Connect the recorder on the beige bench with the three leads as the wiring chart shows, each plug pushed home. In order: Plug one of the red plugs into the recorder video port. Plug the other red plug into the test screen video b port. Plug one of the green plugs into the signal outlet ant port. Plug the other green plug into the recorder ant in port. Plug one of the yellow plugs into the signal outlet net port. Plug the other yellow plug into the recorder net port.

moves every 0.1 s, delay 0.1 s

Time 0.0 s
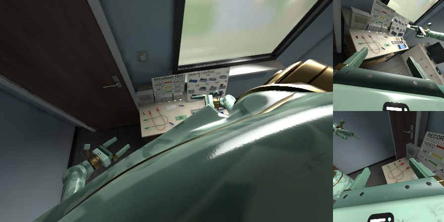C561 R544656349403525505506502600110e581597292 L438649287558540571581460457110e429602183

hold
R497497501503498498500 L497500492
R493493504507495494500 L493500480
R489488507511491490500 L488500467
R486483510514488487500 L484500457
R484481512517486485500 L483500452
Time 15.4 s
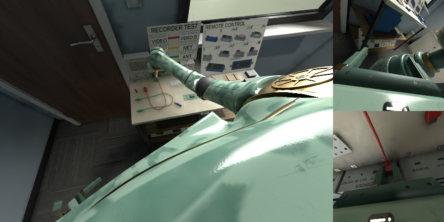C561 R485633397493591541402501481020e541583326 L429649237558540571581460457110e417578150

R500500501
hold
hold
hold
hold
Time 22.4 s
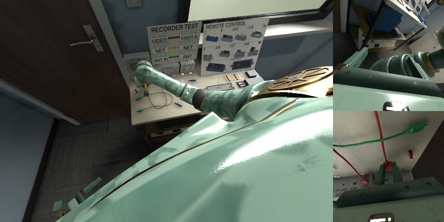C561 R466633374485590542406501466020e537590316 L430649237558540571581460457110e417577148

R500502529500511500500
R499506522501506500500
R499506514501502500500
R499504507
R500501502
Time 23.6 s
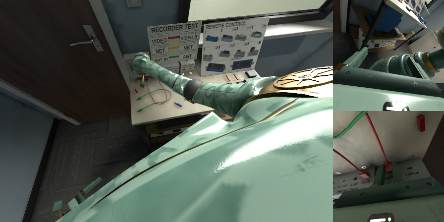C561 R467633388493590544402501482020e529583321 L430649237558540571581460457110e417577148

R499499504
R499499505
R499499505
R499499505
R500500505
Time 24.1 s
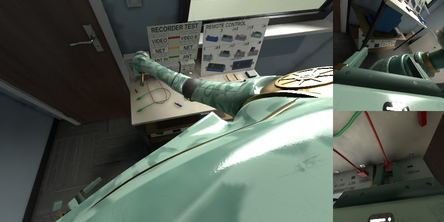C561 R466633390493590544402501481020e527582322 L430649237558540571581460457110e417577149

R500500506
R499500508
R499500509
R499500510
R499500509
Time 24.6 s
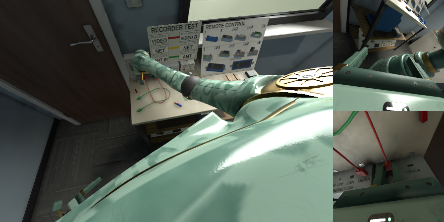C561 R465633393493590543402501481020e525580324 L430649237558540571581460457110e417577149

R498500511
R498500512
R500501502501500501500
hold
hold
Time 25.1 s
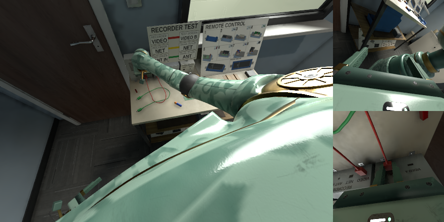C561 R466633393493591542402501481020e525579324 L430649237558540571581460457110e417577149

hold
hold
hold
R500500500502500500500
R501500499
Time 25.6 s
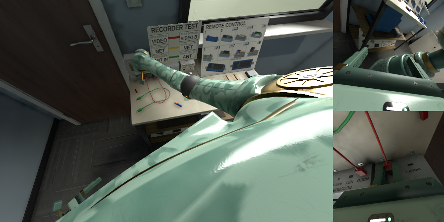C561 R465633393493590542402501481020e525580323 L430649237558540571581460457110e417577149

hold
hold
R501500498500500500511
hold
R500499499
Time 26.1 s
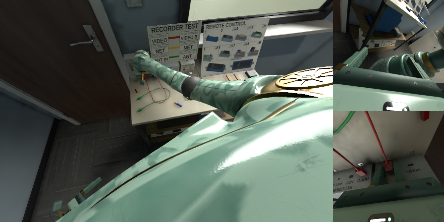C561 R466633392493590544402501481031e526581323 L430649237558540571581460457110e417577148

R500499500
R500498499
R501489494
R502480488500497500500
R500483484500486500500
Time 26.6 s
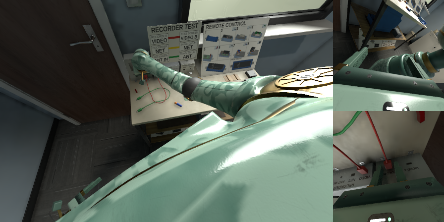C561 R466630390492590544402501480031e527581322 L430649237558540571581460457110e417577148

R497490483500476500500
R495496484500472500500
R494500484500470500496
R494502484500470499500
R495502485500470499500
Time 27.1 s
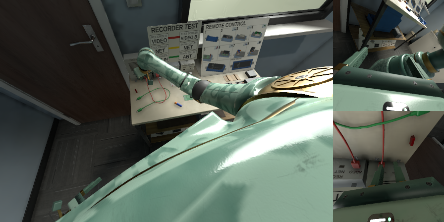C561 R464626381473590536422501438027e538585322 L430649237558540571581460457110e417577148

R496501485500470500500
R496501484499470500500
R496501483499470500500
R496501483500470500500
R497501484500470500500
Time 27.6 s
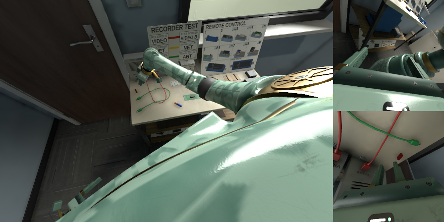C561 R461627372459590515468501405027e544584324 L430649237558540571581460457110e417577148

R497501484500470500500
R498501483500470500500
R498501483500470500500
R498503483500470500500
R498505482500471500500
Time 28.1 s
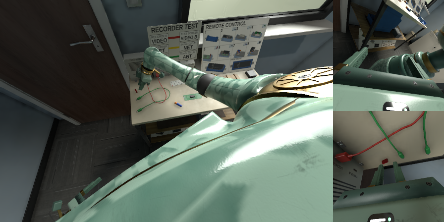C561 R459628363457590490525501403027e542581327 L430649237558540571581460457110e417577148

R498509481500474500500
R498513481500478499500
R498513484500483499500
R499509489500490500500
R500504495500496500500
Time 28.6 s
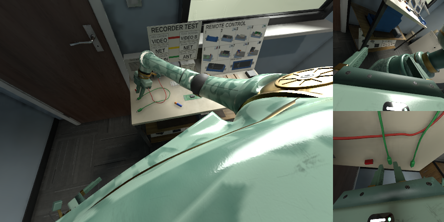C561 R458634354466590473563501422027e536580326 L430649237558540571581460457110e417577148

hold
hold
R500500500500500500500
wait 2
R499501499
R499503499500501500500
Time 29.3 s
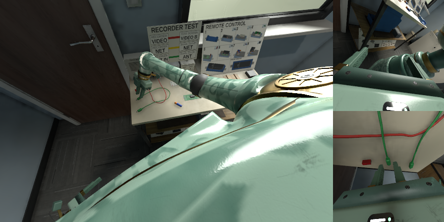C561 R458635353466590473564501424027e535580326 L430649237558540571581460457110e417577148

R499505498500502500500
R499505498500502500500
R499504498500502500500
R499504499
R499504499500501500500
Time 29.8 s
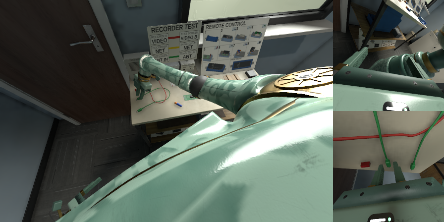C561 R458637352466590474562501422027e535581325 L430649237558540571581460457110e417577148

R499504499
R500505499500501500500
R501505500
R500504500
R500503500
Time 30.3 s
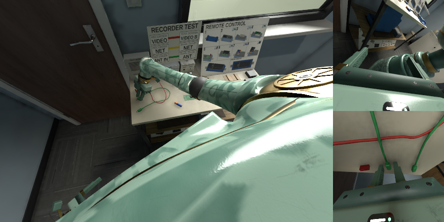C561 R457640352465590474561500421027e535582324 L430649237558540571581460457110e417577148

R500503500
R501504500
R501500500
hold
hold
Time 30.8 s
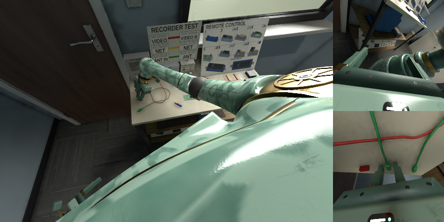C561 R457641352465590474561500421027e534582324 L430649237558540571581460457110e417577148

hold
hold
hold
R500500500500500500473
hold
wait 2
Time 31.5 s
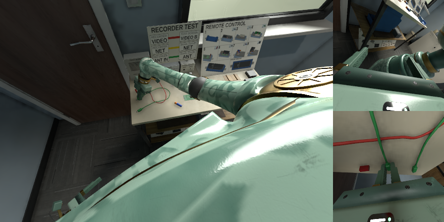C561 R457641352465590474561500421012e534582324 L430649237558540571581460457110e417577149

hold
hold
R503488502501505500500
R505475504501510500500
R508464507500517501500
R511458511499523501500
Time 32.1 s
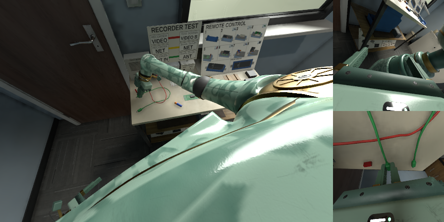C561 R459633353463590479552502414012e538582325 L430649237558540571581460457110e417577148

R513458513498527500500
R513460513498528500500
R514459514499529500500
R516460514500530500500
R517464515499529500500
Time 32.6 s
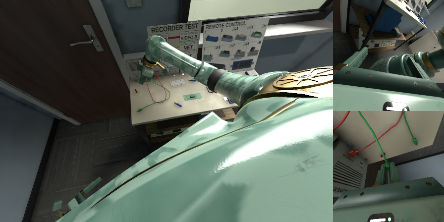C561 R466610361457590501500501400012e553578330 L430649237558540571581460457110e417577148

R521468516499528500500e514489507
R530483518500526500500
R540500520500524500500
R544511520499520500500
R544518518499517500500
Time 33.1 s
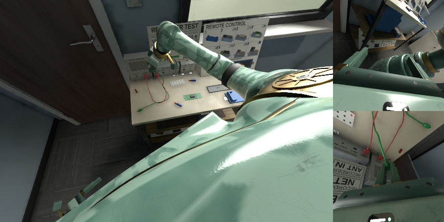C561 R483601371462590522452501412012e565573332 L430649237558540571581460457110e417577148

R544520518500516499500
R544520518500516499500
R543520518500515500500e526499486
R544520518500515500500e525499486
R545520518500516500500
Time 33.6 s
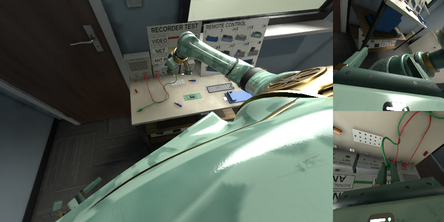C561 R507612381470590531428500431012e582572325 L429649237558540571581460457110e417578149

R544520517500516500500
R544519517501516499500
R544519518501516499500
R544519518500516500500
R542520518500516500500
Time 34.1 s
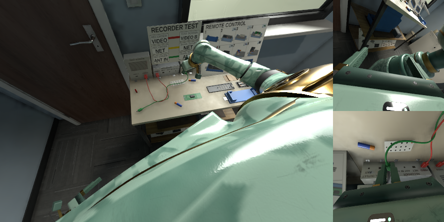C561 R532623391481590539410501456012e593570319 L430649237558540571581460457110e417577148

R533520520500515500500
R522518521500514500500
R511513519500511499500
R501508513501507499500
R498504506501503500500
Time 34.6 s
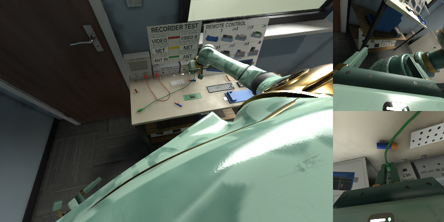C561 R545633401492590542402501480012e591572319 L430649237558540571581460457110e417577148

hold
R499499500500500500500
hold
hold
hold
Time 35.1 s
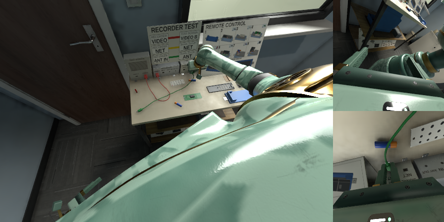C561 R545633402493590543402501481012e589573319 L430649237558540571581460457110e417577148

hold
R499499501
R498499502
R498499504
R499499504
R499500504
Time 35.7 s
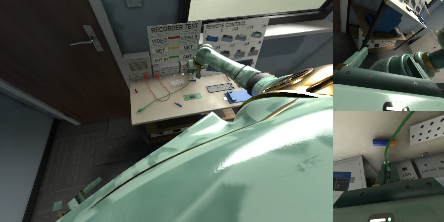C561 R544633404493590543402501481012e588574320 L430649237558540571581460457110e417577148

R499500505
R499499505
R499499504
R498500505
R498500506
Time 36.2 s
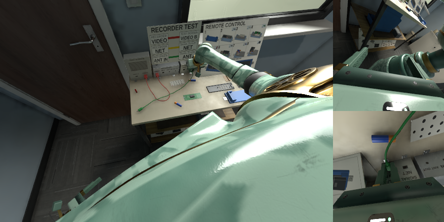C561 R544633406493590542402501482012e586574322 L429649237558540571581460457110e417577149

R498500507
R498500508
R497500510
R497500511
R500502502500500500500
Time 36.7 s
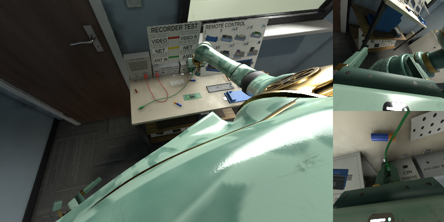C561 R544633407494591541402501481012e584574324 L429649237558540571581460457110e417577149

R499501502501500501500
hold
hold
hold
hold
R498501502501500501500
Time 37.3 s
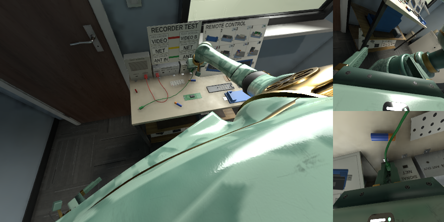C561 R544633407493591541402501482012e584574323 L429649237558540571581460457110e417577149

R498500503502500501500
R497500505
R497500506
R497500508
R497500510
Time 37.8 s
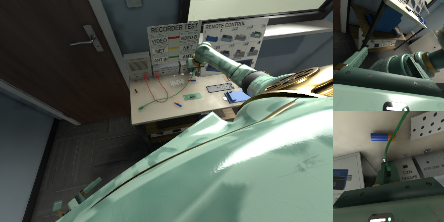C561 R544633407493591542402501482012e584574323 L429649237558540571581460457110e417577149

R496500512
R496500513
R496500513
R496499513
hold
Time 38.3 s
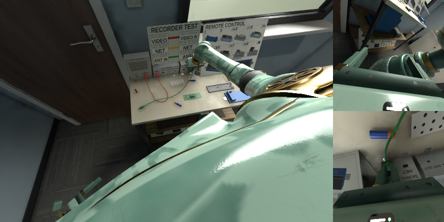C561 R543633409494591541402501482013e582574325 L429649237558540571581460457110e417578149

hold
R498499507
R498499503
hold
hold
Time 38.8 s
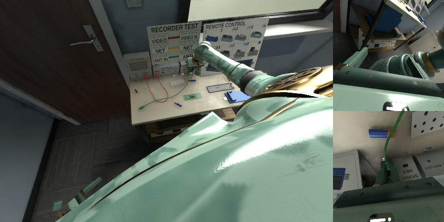C561 R544633408493591541402501481012e583574323 L429649237558540571581460457110e417577149

hold
R498499500
R498499498
hold
hold
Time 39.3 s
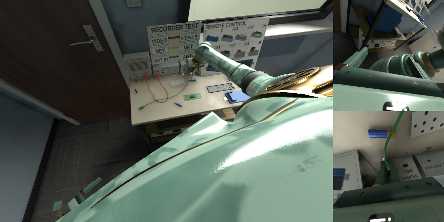C561 R544633408493590543402501482012e584574322 L429649237558540571581460457110e417577148

R500499499500500500500
hold
hold
hold
R500499499
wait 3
R501499499500500500512
hold
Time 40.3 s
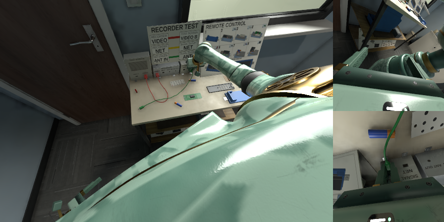C561 R544633408493590543402501482012e584574322 L430649237558540571581460457110e417577148

hold
R500500500
hold
R499493495500499500500
R499481488500498500500
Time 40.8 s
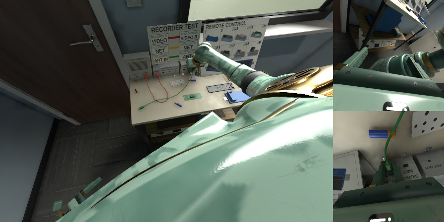C561 R544633408493590543402501482024e584574322 L430649237558540571581460457110e417577148

R490479479500492500500
R475486470499482500500
R464494466499475500500
R459499465500473500503
R457501465500472500500
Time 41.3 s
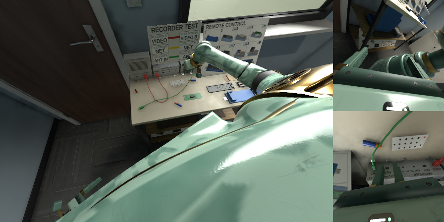C561 R532626394481590539411501454025e591571320 L430649237558540571581460457110e417577148

R457501464499471500500
R457501464499471501500
R458501464500471501500
R458501464500471500500
R458501463500471500500
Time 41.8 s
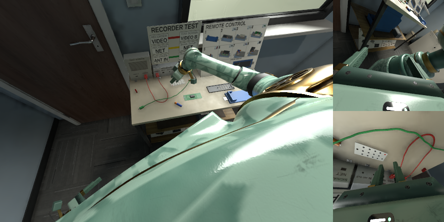C561 R508627374464590523448501415027e588574320 L430649237558540571581460457110e417577148

R460501464500472500500
R460501464499471500500e475512504
R460500465499472500500e472512504
R460501464500472500500e470510505
R461502463500472500500e467509504
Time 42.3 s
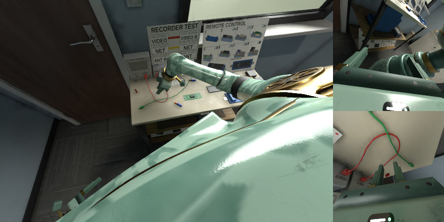C561 R485627355457590501500501400027e576580322 L430649237558540571581460457110e417577148

R462502464500472500500e464508503
R465506468500474500500e465508502
R471512472500478500500e468508499
R479513480500485500500
R487510488500491500500
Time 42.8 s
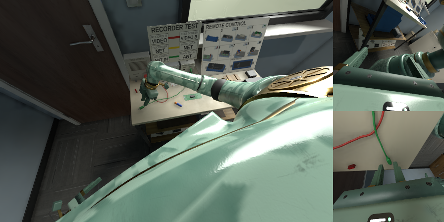C561 R467632337462591481547501412027e557584323 L430649237558540571581460457110e417577148

R493507493500495500500
hold
hold
hold
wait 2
R500502500500499500500
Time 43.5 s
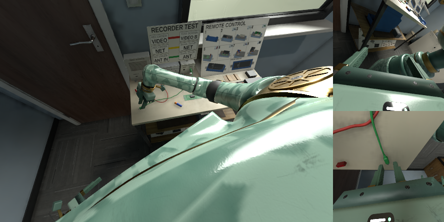C561 R464634335464591479552501415027e552586323 L430649237558540571581460457110e417577148

R500504500
R499504500500499500500
R499504501
R499504501500499500500
R500504501
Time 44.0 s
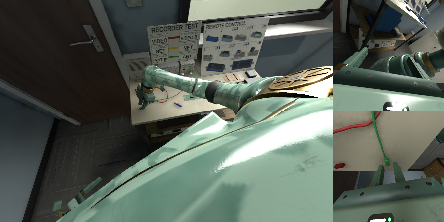C561 R463636335464591478554501416027e551586322 L430649237558540571581460457110e417577148

R499503501500499501500
R499504500500499501500
R500504500500499500500
R500504500
R500504500
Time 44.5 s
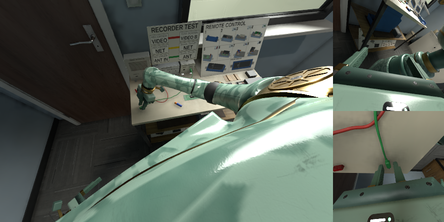C561 R463639336464590477555501417027e550587322 L430649237558540571581460457110e417577148

R500504500
R500503500
R500503500
R501503500
R501503500
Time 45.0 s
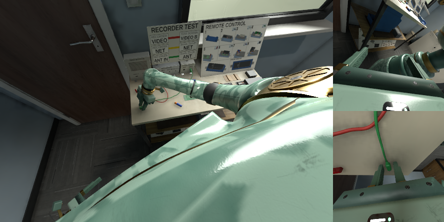C561 R463641336464590477555501417027e550587321 L430649237558540571581460457110e417577148

R500500500
hold
hold
hold
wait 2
R500500500500500500473
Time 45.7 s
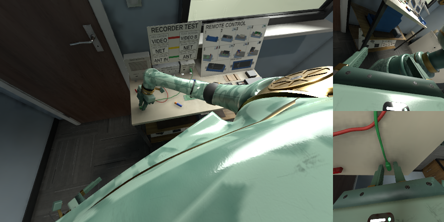C561 R463641336464590477555501417027e550587321 L430649237558540571581460457110e417577148

hold
hold
hold
hold
hold
R501487501500505500500
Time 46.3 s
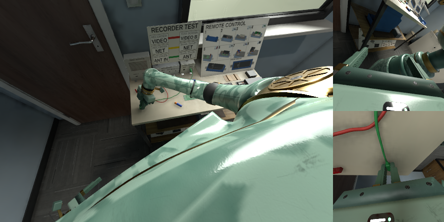C561 R463641336464590477555501417012e550587321 L430649237558540571581460457110e417577148

R502474503500511500500
R503462505500515500500
R504455506499518500500
R506452508499520500500
R509453512499522500500
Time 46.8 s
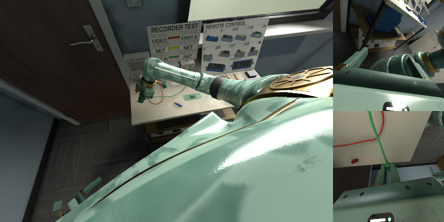C561 R464622338459590488531501405012e555583325 L430649237558540571581460457110e417577148

R515457519499524500500
R521462526499525500500e517482511
R525467532499526500500e519483509
R528472534500526499500e520481508
R529476535500526499500e519481507
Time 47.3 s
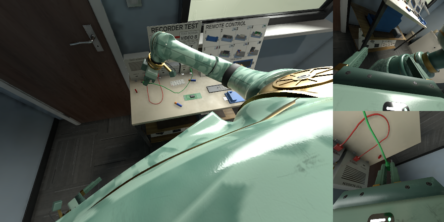C561 R475601352458590507484500401012e565573332 L430649237558540571581460457110e417577148

R530481535500526500500
R530498535500527500500
R528516533500528500500
R526530530500526500500
R523537527500524500500
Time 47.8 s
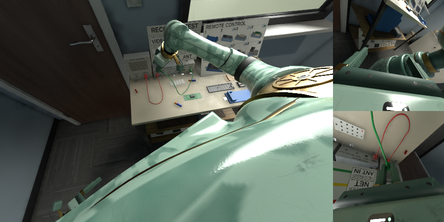C561 R491600371467590527437500422012e575567332 L430649237558540571581460457110e417577148

R522540525500524500500
R522540524500523500500
R523540524500523499500
R522540525500523499500
R516535525501520500500
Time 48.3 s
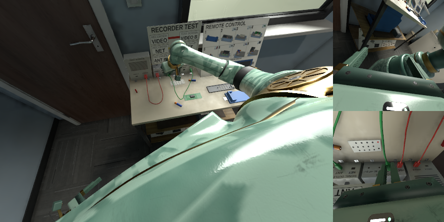C561 R504622385482591538409500458012e576573328 L430649237558540571581460457110e417577148

R510529524501517500500
R504519518500512500500
R499510512500507500500
R498504506
hold
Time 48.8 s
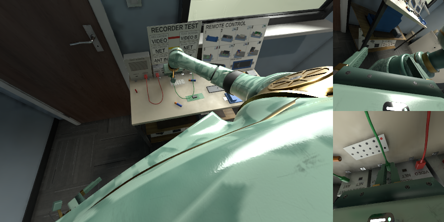C561 R508633395492591541402500481012e569578327 L430649237558540571581460457110e417577148

hold
hold
R500500500
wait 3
R500499501
R500499503
R500499504
R499499505
